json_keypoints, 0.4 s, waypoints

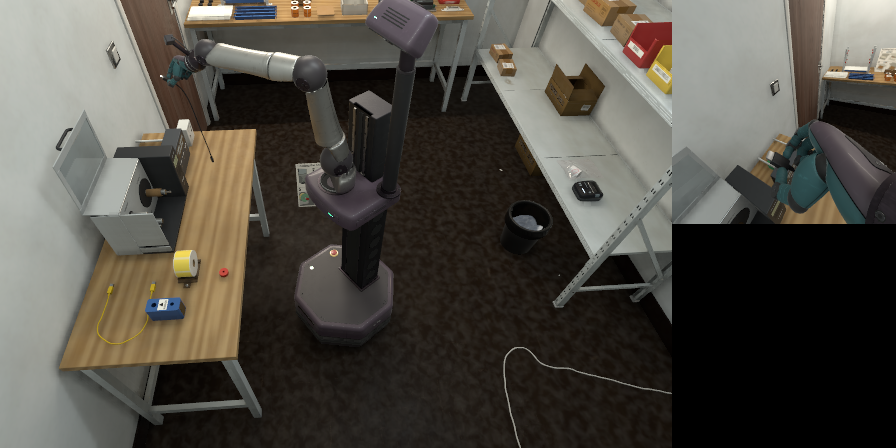R 393 -507 1338, 64 -26 -72, -37 -93 0, 7, tips 18 29 106, 18 58 107, 7 44 68, -10 41 60, -22 41 54. Base. Camera 745 831 2115, -40 -49 -77, -77 63 0
{"arm": {"points": [315.8, -476.1, 1424.9, 397.6, -494.4, 1338.1, 387.6, -519.4, 1338.0], "thumb": [17.6, 29.4, 106.0], "index": [18.4, 58.3, 107.2], "middle": [6.5, 44.3, 67.6], "ring": [-9.6, 41.1, 59.6], "little": [-21.9, 40.5, 53.7]}, "base": [0.0, 0.0, 0.000]}

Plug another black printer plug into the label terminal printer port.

{"arm": {"points": [315.8, -476.0, 1425.0, 397.3, -495.2, 1338.1, 387.9, -518.4, 1338.1], "thumb": [17.5, 30.5, 105.5], "index": [18.6, 55.4, 106.0], "middle": [6.5, 44.4, 67.2], "ring": [-9.7, 41.5, 59.2], "little": [-21.7, 40.5, 53.8]}}
